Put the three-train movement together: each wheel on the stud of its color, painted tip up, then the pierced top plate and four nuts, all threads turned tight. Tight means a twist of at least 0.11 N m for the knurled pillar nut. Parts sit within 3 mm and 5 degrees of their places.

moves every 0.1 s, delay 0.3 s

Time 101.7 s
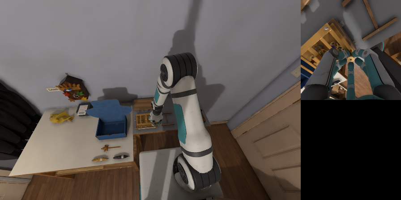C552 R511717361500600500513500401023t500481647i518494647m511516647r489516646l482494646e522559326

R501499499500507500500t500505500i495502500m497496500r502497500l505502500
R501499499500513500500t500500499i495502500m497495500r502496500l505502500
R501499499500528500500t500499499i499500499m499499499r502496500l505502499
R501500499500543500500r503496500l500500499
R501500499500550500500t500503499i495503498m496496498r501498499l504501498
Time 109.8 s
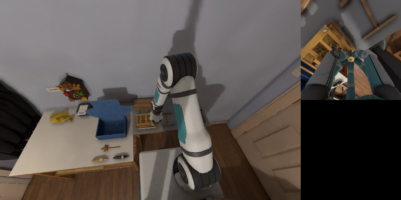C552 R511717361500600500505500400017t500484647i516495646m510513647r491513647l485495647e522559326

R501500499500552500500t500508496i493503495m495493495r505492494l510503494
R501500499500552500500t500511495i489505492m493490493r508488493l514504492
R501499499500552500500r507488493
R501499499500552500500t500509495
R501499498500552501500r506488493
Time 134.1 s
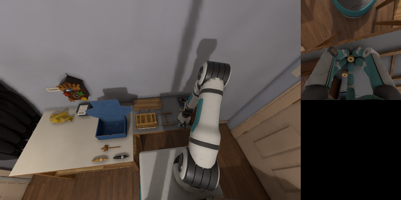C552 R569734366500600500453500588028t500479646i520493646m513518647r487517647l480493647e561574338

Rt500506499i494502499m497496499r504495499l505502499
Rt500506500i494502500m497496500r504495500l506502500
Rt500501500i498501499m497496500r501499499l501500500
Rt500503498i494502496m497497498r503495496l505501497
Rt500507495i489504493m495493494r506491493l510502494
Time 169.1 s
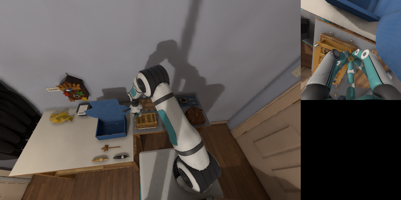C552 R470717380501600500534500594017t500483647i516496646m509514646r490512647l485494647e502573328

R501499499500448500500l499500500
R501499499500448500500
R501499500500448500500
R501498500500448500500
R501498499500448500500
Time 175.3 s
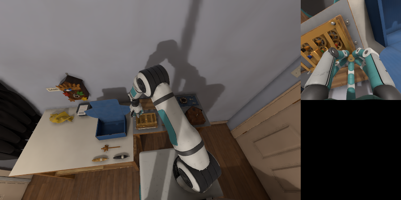C552 R470717380500600500459500591024t500480647i519494646m512515647r489516647l481493647e502573328

R501499499500448500500
R501499499500448500500
R501499500500448500500
R501499499500448500500
R501499499501448500500
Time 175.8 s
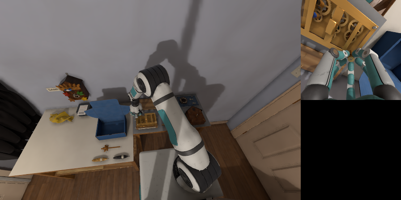C552 R470717380500600500402500517024t500481647i518494647m512516647r489516647l481494647e502572328

R501499499501448500500
R501499499500448500500
R501499499500448500500
R501499499500448500500
R501499499500448500500
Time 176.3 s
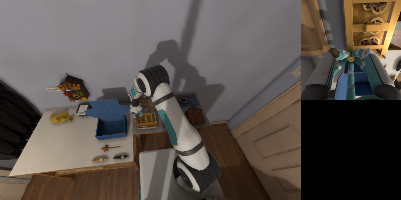C552 R470717380500600500430500429024t500481647i518494647m512516647r489516647l481494647e502572328

R501499499500448500500
R501498499500451500500
R501498499500469500500
hold
hold
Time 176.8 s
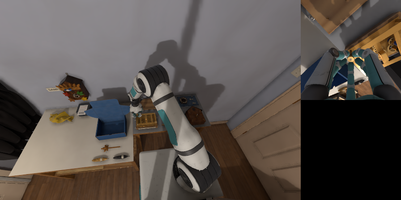C552 R470717380500600500519500402024t500481647i518494647m512516647r489516647l481494647e502573328

hold
hold
hold
R501500500
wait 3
Rt500504500i497501500m497496500r502497500l504502500
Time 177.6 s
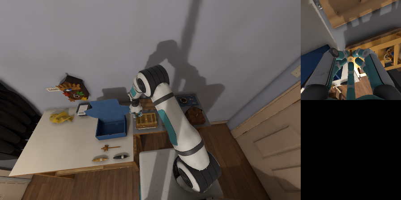C552 R470717380500600500536500407024t500481647i518494647m512516647r488516647l481494647e502573328

R501499499500502500500t500505500i495502500m497495500r503496500l505502500
R501499499500507500500t500505500m496495500r503495500l505502500
R501499499501513500500t500505500i495502500m496495500r503495500l506502500
R501499499501529500500t500505499i499500499m499499499r500499499l501500499
R501499499500544501500t500504498i494502497m495494496r504494496l507502496
R502500499500551501500t500508495i488504492m491489491r507489492l513504492
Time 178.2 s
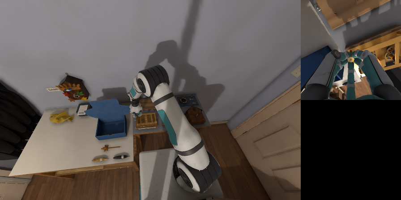C552 R470717380500600500529500404015t500485647i515495647m509512648r491513647l485495648e502573328

R502499499500553500500t500511492i483506489m488485488r510485489l518505489
R501498499500553500500t500511493i485506490m487486489r510486490l517504490
R501498499500553500500t500510494i486506491m487488490
R501498499500554500500
R501498500500554500500m486489490r508486491
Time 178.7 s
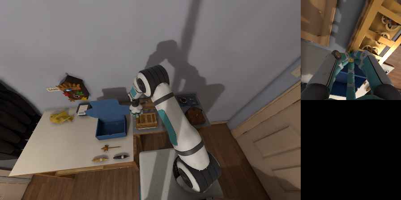C552 R470718380500600500448500415012t500487646i513495646m510510647r492512646l486496647e502573328

R501498500500553500500
R501498500501553500500
R501498500501553500500
R500498500500554501500i487508491m483491490r506484491l515501491
R500498500500554501500
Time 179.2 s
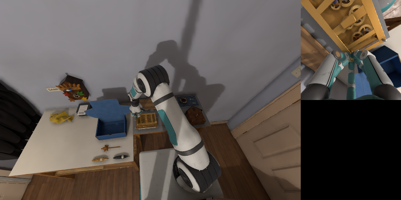C552 R470718380501600500400501496013t500487646i512495646m511509647r494513646l487497646e502573329

R501498500501553500500m482492490r505484491l516500491
R501498500501553500500
R501498501500554501500i488511492m481492490r503483491l517498491
R502498500500552501500i490514492r501483492l517496491
R502498500500547500500t501511494i490515492r500482492l517495491
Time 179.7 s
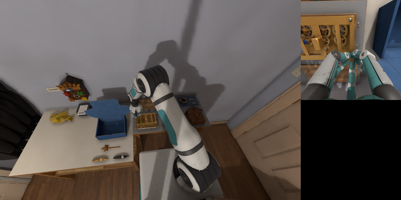C552 R470718380501600500442500581012t500487646i511492645m510510647r496514646l486498646e502573328

R501498500500542500500i490516492l517494491
R501498500500538500500i491517492r499481492l518493491
R501498500501535500500t501511493i490518491r503485491
R501498500501532500500t501512493m482492489l518492491
R502499501500526500500t501512493m481492489r505484490l515500491
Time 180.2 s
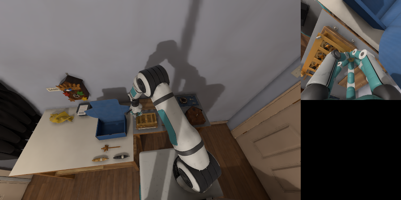C552 R470718380500600500524500597012t500486646i511491646m510510647r492511646l486499646e502573329

R502499500500514500500t501511493i489511492l514506491
Ri492500496m489490492l508515494
R503499498500501500500t501512493i493495498m491490492l508517493
Rt501513493i493493498m491489492l507519493
R501499499t501513493i492493497r506484490l508520492
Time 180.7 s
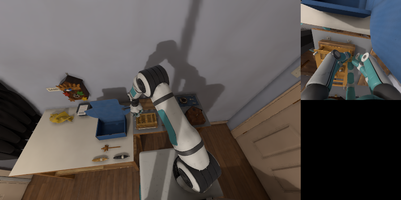C552 R470718381500600500562500579012t500486646i510506643m504511645r491512646l492486645e502573328

Rt501513493i491492497m491489492l508521492
Rt501512493i491492497m492489492l508523491
Rt501512493i492490497m492488492r507483490
R501499499
Rt501512493i491490497m493488492
hold
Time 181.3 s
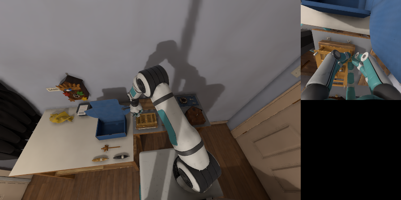C552 R469717381500600500562500578012t500486646i510503644m505511646r491512647l490489646e502573328

Rl508522491
Rt500510494i491495496m495489493r507485491l510515491
R503499499t500504497i497502498m498495497r502493496l503506497
R504499499t500499500i500503500m499500500r499500500l498500501
Rt500499500i501503499m500501500l497501501
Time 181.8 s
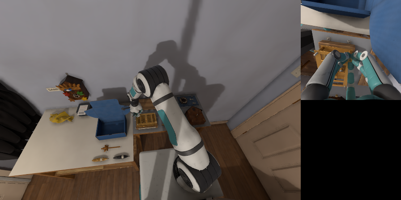C552 R469717381501600500562500578012t500487646i510495645m505511646r491513647l489490646e502573328

Rt500499500r499500500l496501501
Rt500499499i501503499m500501499r499501500
Rt500498499i502503499m501502499r498502500l496500500
Rt500495500i505501500m504506500r497504500l494500500
Rt500494500i506499500m505505500r498503500l494503500
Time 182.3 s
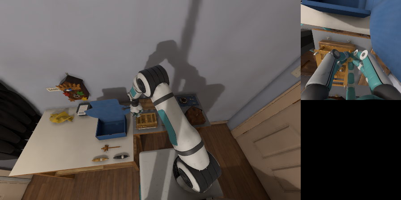C552 R470717381500600500562500578015t500484646i513495646m506513647r490514647l487488647e502573328

Rt500496501i506497501m505503501l496504500
Rt500499500i503497501
Rl499502500
Rt500501500
Rl501501500
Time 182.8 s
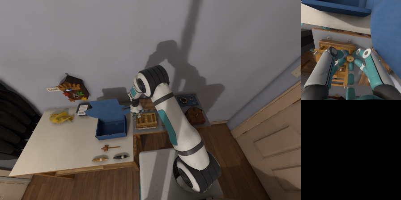C552 R470717381501600500562500578026t500478646i519496646m510517646r488517647l480491647e502573328

hold
R501498499m501500500l500501500
R501492499
R503483499l499500500
R514478499501494499500
R529479498501487498500
R543486498501481497500
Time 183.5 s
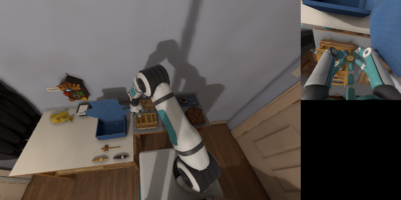C552 R470715380500600500562500578027t500479646i520494646m513517647r488517647l480494647e502572328

R553494499501477495500
R557500499501475494500
R557503499501475494500
R556506499500475494500
R556507499500475493500
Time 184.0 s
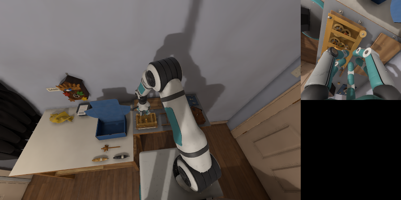C552 R489708381506600503535495594027t500479646i520494646m513517647r488517647l479494647e511563325

R556508498500475493500
R556509498499475493500
R556510499499476492500
R556511499499476492500
R556511499498476492500
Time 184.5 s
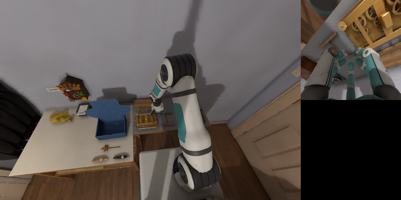C552 R520712380514599508488494599027t500479646i520494646m513517647r488517647l479494647e523561328

R556512499497476492500
R555514499497476492500
R555514499497477492500
R550514499497479492500
R544514499497482493500
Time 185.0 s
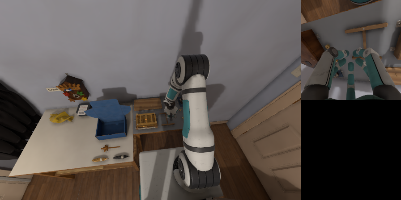C552 R549719380523597512445503583027t500479646i520494646m513517647r488517647l479494647e536564333

R534513500498486494500
R524510500499490496500
R514507500499494497500
R507504500
R502502499
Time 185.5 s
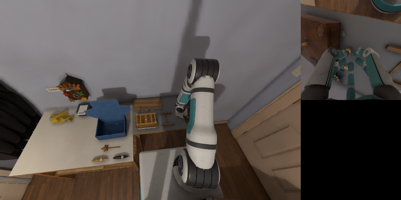C552 R572727380529594515421515560027t500479646i520494646m513517647r488517647l479494647e549570338

hold
hold
hold
hold
hold
hold
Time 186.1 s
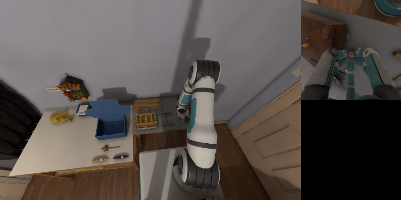C552 R575729380530594516420517557027t500479646i520494646m513517647r488517647l479494647e552573339

hold
R500500499
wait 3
R502505500m499500500r501499499l501500500
R504511501t500503499i495501498m497496498r504495497l506501498
R504511501t500501500i499500500m499499500r501499500l502500500
R503508500t500502499i496501498m498497498r502497498l503501498
R500504498498500503500t500506497i492502496m495493496r504493496l508503496
R498501497496500507500t500501500i499500500m500499500r500499500l501500500
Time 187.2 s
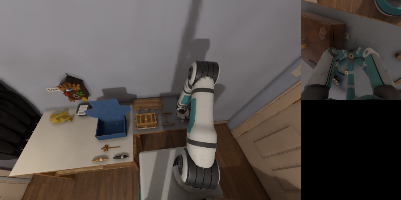C552 R575731381530594516420517557025t500479646i520494646m512517646r489516646l480494646e552575340

R497499497496500508500t500502499i497501499m498497499r502497499l504501499
R497500497497500508500t500497502i505498503m503504503r497505503l495498503
R497500497497499507500i504499502l496499502
R497501497496499507500l495499502
R497501497496500507500t500499501
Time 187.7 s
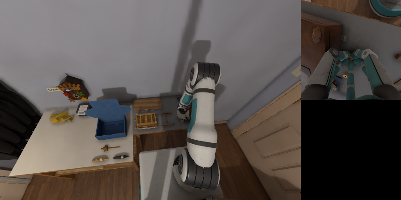C552 R575734380523597511419513557016t500483645i515495644m509512645r491512644l486495645e555576341

R497502497496500508500l499501501
R496502496495500509500
R496503495495500509500l503503500
R495503495496500508500
R495503494497500505500l508503498
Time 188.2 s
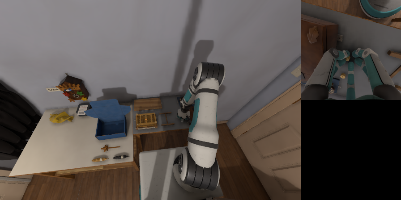C552 R573733380511599506417506556022t500481647i518494646m511515647r489516646l478492647e558576340

Rl507502497
R499502497l507502497
Rl506500497
Ri499500500m499499500r501499500l505499499
Ri496501500m497496500r502496500l506500500
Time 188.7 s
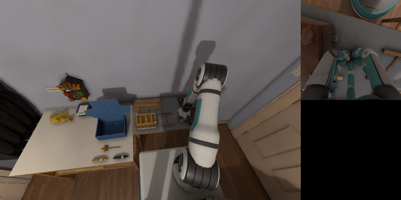C552 R571734379501600501417500556023t500480647i518494646m511515647r489516646l479495648e561577340

Rl506499500
Ri496501500m497496500r503496500l504499499
Ri496501500m497496500r503496500l502498499
Ri496501500m497496500r503496500
Ri495502500m497495500r503496500
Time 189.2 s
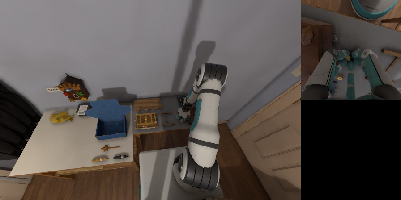C552 R571734379500600501417500556019t500480647i516495646m509513647r490513647l481496648e561577340

Ri495502500m496495499r503496500
Ri495502500m495494502r504495500
Ri493503501m495494501r505494501
Rt500503499i492504501m495494499r503497498l503499499
Rt500506497i494504495m494492492r506494494l508501497
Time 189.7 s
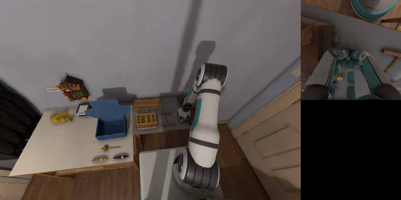C552 R571734379500600501417500556013t500480647i511496647m506508648r493509648l480495647e561577340

Rt500508496i492505491m493490490r508492491l510502495
R500500498i493505491
R499497498500499500500i493505493m493490492l511502495
R497490498500497500500t500508496i492506493m492490492r509491493l511502495
R492483499500492500500t500507497i493506495m493491493r508492494l509501496
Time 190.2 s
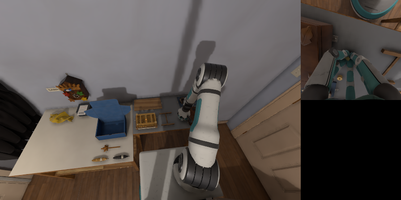C552 R571734379500600501417500556009t500480647i506495648m504506649r492506648l480495647e561577340

R479478500500479500500
R465476502499465500500
R457476503499457500500
R454477504500453500500t500508496i491506494m492490492r508491493l510501495
R453479503500452500500t500509496i490506493m491489492r509490492l511501495
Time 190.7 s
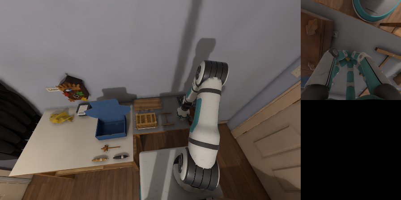C552 R567728379500600501409500542008t500481647i507494646m505506648r493506647l482496646e557572337

R453480503500452500500i489507492m490488491r510489491l513501494
R454481503500452501500
R454482504500452501500
R454484504500452500500m491488491
R455485504500452500500
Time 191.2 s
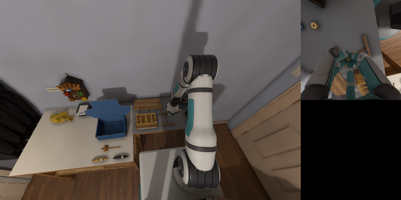C552 R542716381501600500409501458008t500481647i507494646m505506648r494506647l482496647e542563333

R458487503499456501500
R463490502500461501500
R472495502500470501500
R481499501500479500500
R490501500500488500500
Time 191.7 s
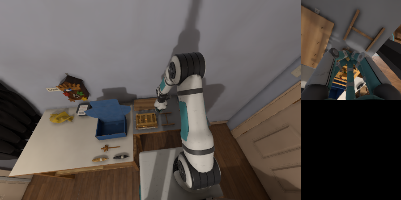C552 R518708383501600500474500403008t500481647i507494646m505505648r494506647l482496647e529560329

R496501500500495501500t500507497i493506496m493491494r508492494l509499496
hold
Ri493506495
Rr507493494
hold
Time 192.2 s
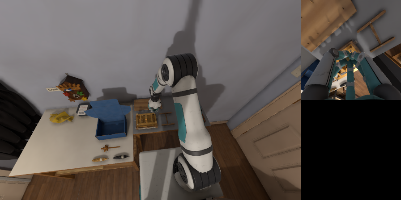C552 R508707384500600500509500400008t500481647i507494646m505506648r494506647l482496647e524561328

hold
hold
hold
R502499499500499500500
hold
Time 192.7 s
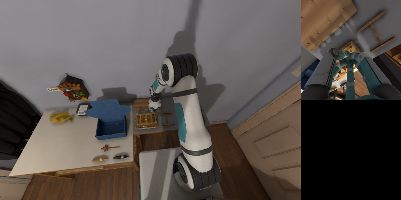C552 R508707384500600500509500400008t500481647i507494646m505506648r493506647l482496647e524561328

hold
hold
R508502504502507501500
R517506509503515501500
R526510515504524502500
R532513521505530503500
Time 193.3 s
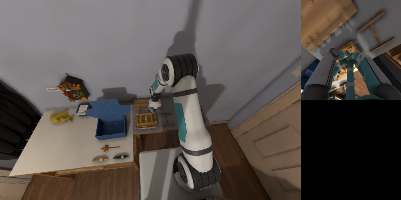C552 R508708385500600500509500400008t500481647i507494646m505506648r493506647l482496647e524561328

R536514523505533504500
R536515523505533505500t500508496i491506494m492489492r509491493l511500495
R536515522505533506500t500509495i490507493m491488491r510490492l512500494
R535516523505533506500i489507493r510489492l513500494
R535516522505532506500
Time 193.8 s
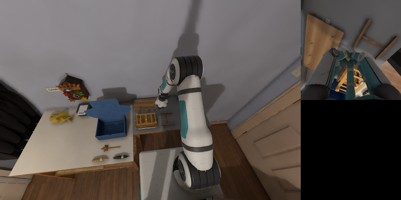C552 R523714395497600509459507409008t500481647i507494646m505506648r493506647l482496647e532565334

R534517522505532507500
R533518521504530508500l513501493
R530519518503527508500
R522518513502519505500t500507497i491506494m492490492r509491493l511501495
R513516507502512503500t500505498i493506495m493491494r508492494l509500496
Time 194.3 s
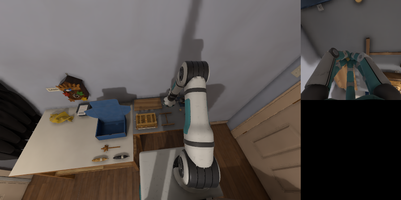C552 R542724408493598520414504450008t500482646i506494646m504506648r493506647l482495647e543575341

R505510503
R501505500t500506497
Rm493491493
hold
hold
